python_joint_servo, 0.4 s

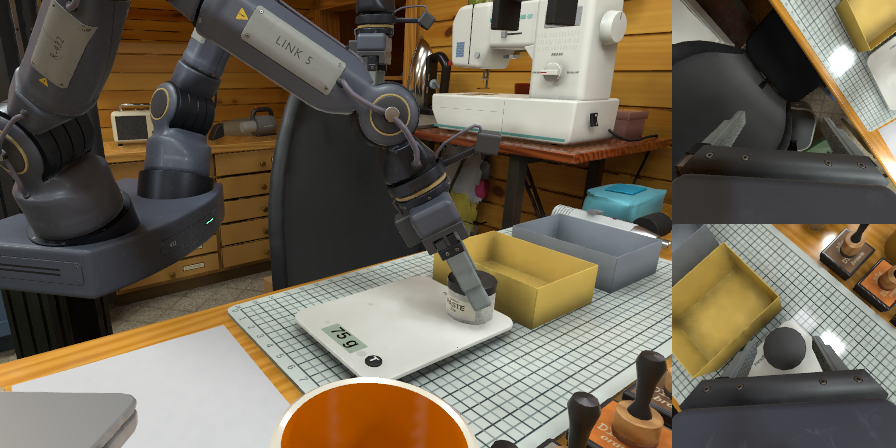R joints 8 47 6 79 -38 27 14, 673 -243 67, 50 5 -86, 9 -100 0, 80. L joints -26 33 -5 74 -16 81 25, 505 93 246, 0 0 -100, 0 -100 0, 110. Torso joints 433. Camera 621 -782 305, -20 93 -31, 98 21 0
right.servo_j([0.136, 0.815, 0.105, 1.373, -0.658, 0.477, 0.243])
right.gripper.move(0.080)
left.servo_j([-0.448, 0.569, -0.079, 1.298, -0.286, 1.415, 0.443])
left.gripper.move(0.110)
torso.move(0.433)

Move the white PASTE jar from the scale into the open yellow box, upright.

right.servo_j([0.142, 0.864, 0.100, 1.337, -0.660, 0.456, 0.239])
right.gripper.move(0.040)
